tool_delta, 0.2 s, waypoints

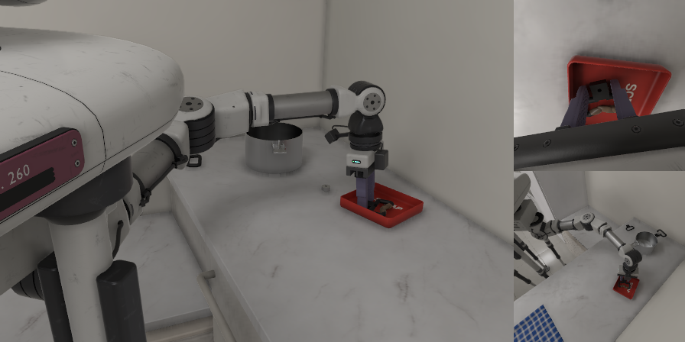R 240 496 995, 9 100 -5, 50 0 87, 31. Base. Camera 518, 0 40 92, 100 0 0

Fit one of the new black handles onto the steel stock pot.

R499500486500501500504 B500500500
